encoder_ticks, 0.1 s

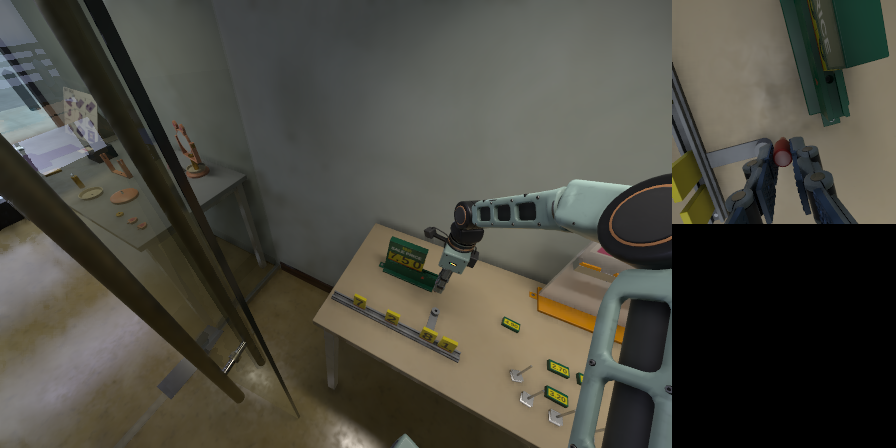R joints -14 52 26 88 -28 47 -56, 506 286 910, 0 0 -100, 96 28 0, 15. Torso joints 435. Base. Camera -24 193 1576, 50 52 -69, 72 -69 0
1892,2637,2340,3051,1730,2582,1410,15,435,0,0,2048

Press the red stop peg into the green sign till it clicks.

1851,2698,2343,2911,1735,2655,1399,0,435,0,0,2048
